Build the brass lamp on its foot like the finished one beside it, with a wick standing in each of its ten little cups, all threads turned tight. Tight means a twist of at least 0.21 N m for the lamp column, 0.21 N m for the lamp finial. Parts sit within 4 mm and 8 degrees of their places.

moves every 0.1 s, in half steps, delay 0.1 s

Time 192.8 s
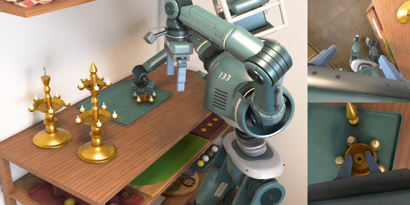C527 R493722715509582557599500484032e550636699 L519614515500600500479500598110e568578461

hold
R500498500
hold
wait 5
R498496499
hold
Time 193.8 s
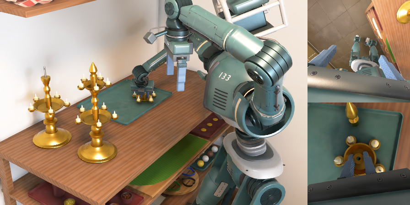C527 R493722715509582557599500484023e550636699 L519614515500600500479500598110e568578461

hold
hold
R499474497
R496450491500496500500
R483438469500484500500
R471436446503472499500
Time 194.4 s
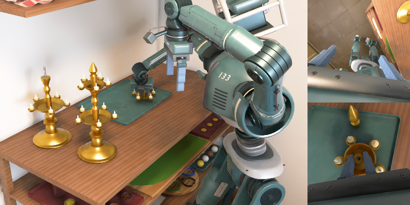C527 R493717714508582557599500486023e552636699 L519614515500600500479500598110e568578461

R459436428503462499500
R453438417500456500500
R451440414500454500500
R451442414500454500500
R449442413500454500500
